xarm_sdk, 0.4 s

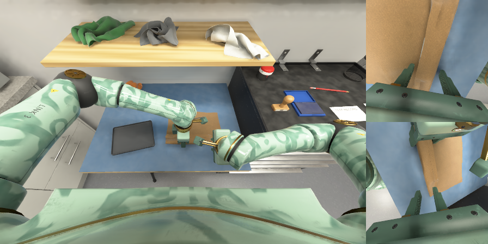R 315 -128 906, 43 1 -91, 91 0 43, 29. L 371 -2 841, 0 0 -100, -100 0 0, 63. Base. Head 0 58. Camera 127 0 1382, 53 0 -85, 0 -100 0
right.set_servo_cartesian([314.8, -128.5, 905.8, 154.8, -0.4, 90.4])
right.set_gripper_position(228)
left.set_servo_cartesian([370.8, -1.8, 840.5, 180.0, 0.0, -90.1])
left.set_gripper_position(487)
base.move(0.0, 0.0, 0.0)
head.move(-0.1, 58.0)

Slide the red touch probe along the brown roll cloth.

right.set_servo_cartesian([314.8, -128.6, 905.8, 154.8, -0.4, 90.4])
left.set_servo_cartesian([370.2, -1.9, 836.2, 180.0, 0.0, -90.1])
base.move(0.2, 0.0, 0.0)
